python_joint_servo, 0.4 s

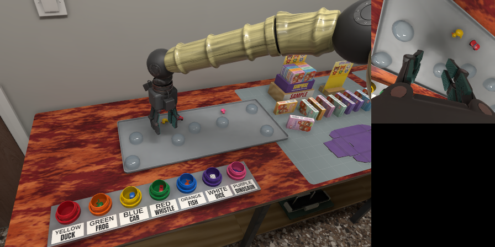R joints 118 14 47 79 -53 -65 35, 860 -27 78, -1 0 -100, 19 -98 0, 55. Torso joints 507. Camera 238 147 647, 70 -29 -66, -35 -94 3
arm.servo_j([2.065, 0.247, 0.814, 1.386, -0.919, -1.138, 0.605])
arm.gripper.move(0.055)
torso.move(0.507)

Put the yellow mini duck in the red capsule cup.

arm.servo_j([1.965, 0.221, 0.848, 1.140, -0.926, -1.225, 0.317])
